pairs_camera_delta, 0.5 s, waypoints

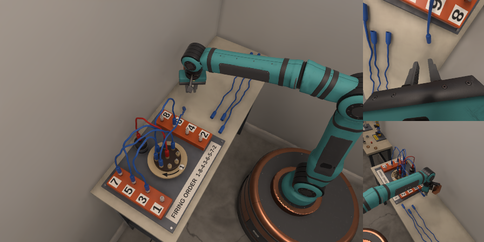R 42 -142 1145, -3 42 90, -100 3 -5, 24. Camera 1014, 2 -54 -84

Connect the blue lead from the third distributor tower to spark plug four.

position x=-15 y=+9 z=+31 rotation rx=-0.7 ry=+6.4 rz=+9.5
